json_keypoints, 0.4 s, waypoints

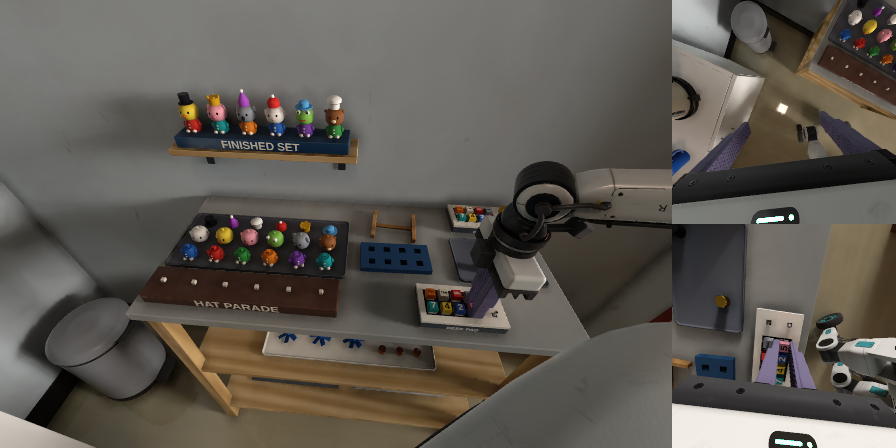R 275 -408 47, 0 0 -100, -83 56 0, 17. L 508 302 311, 0 0 -100, 0 -100 0, 128. Base. Head -29 42. Camera 143 -40 516, 65 -36 -67, -48 -88 0
{"right": {"points": [275.0, -408.1, 166.9, 290.2, -418.5, 46.9, 259.3, -397.6, 47.0]}, "left": {"points": [508.1, 302.2, 431.4, 508.2, 228.2, 311.4, 508.1, 376.2, 311.4]}, "base": [0.0, 0.0, 0.000], "head": [-0.500, 0.736]}

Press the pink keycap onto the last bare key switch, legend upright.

{"right": {"points": [275.0, -408.2, 149.6, 283.4, -413.9, 29.5, 266.6, -402.5, 29.6]}}
